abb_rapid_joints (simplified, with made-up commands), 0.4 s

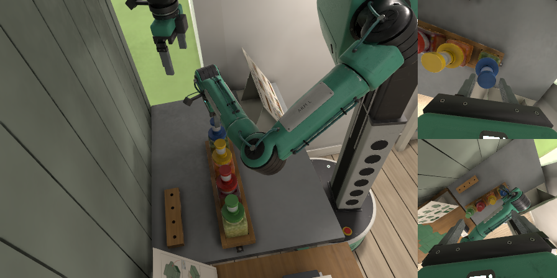R joints 120 -14 -110 56 129 -86 75, 594 187 613, 0 0 -100, -20 -98 0, 110. L joints 53 23 -73 96 56 -94 -93, 535 53 227, 0 1 -100, 33 -94 -1, 56. Torso joints 888. Base. Camera 430 874 1062, 11 -65 -75, -99 -2 -13
T_ROB_R: MoveAbsJ [120.3,-13.5,-110.0,56.4,129.0,-85.9,74.9], v10, fine, tool0;
T_ROB_R: g_MoveTo 110.0;
T_ROB_L: MoveAbsJ [52.7,22.6,-73.3,96.3,55.9,-94.2,-93.4], v10, fine, tool0;
T_ROB_L: g_MoveTo 55.6;
Set_torso [888.0];
Set_base [0.0,0.0,0.0];

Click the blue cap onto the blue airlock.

T_ROB_R: MoveAbsJ [120.3,-13.4,-110.0,56.5,129.0,-85.9,74.8], v10, fine, tool0;
T_ROB_L: MoveAbsJ [55.3,20.5,-72.0,95.8,58.0,-97.1,-92.6], v100, fine, tool0;
